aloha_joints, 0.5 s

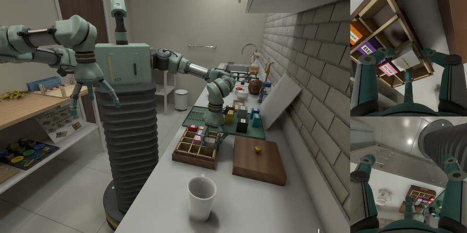R joints 108 33 -86 113 -112 119 86, 423 -122 283, 0 0 -100, -70 71 0, 142, tips 0 -82 146, 71 41 146, -71 41 146. L joints 63 57 -62 104 -143 121 57, 466 343 80, -2 -1 -100, 57 82 -2, 66, tips 0 42 146, 35 -20 146, -35 -20 147. Torso joints 461. Base. Camera 1082 -7 533, -86 25 -44, 27 96 1
[1.096, 1.003, -1.086, 1.823, -2.498, 2.105, 0.989, 0.47, 0.000, 0.042, 0.146, 0.035, -0.020, 0.146, -0.035, -0.020, 0.147, 1.886, 0.574, -1.498, 1.965, -1.946, 2.084, 1.501, 1.00, 0.000, -0.082, 0.146, 0.071, 0.041, 0.146, -0.071, 0.041, 0.146, 0.461, 0.000, 0.000, 0.000]

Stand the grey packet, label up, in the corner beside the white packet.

[1.029, 1.249, -0.991, 1.947, -2.382, 2.066, 1.017, 0.51, 0.000, 0.044, 0.146, 0.038, -0.022, 0.146, -0.038, -0.022, 0.147, 1.886, 0.574, -1.498, 1.966, -1.946, 2.085, 1.502, 1.00, 0.000, -0.082, 0.146, 0.071, 0.041, 0.146, -0.071, 0.041, 0.146, 0.461, 0.000, 0.000, 0.000]
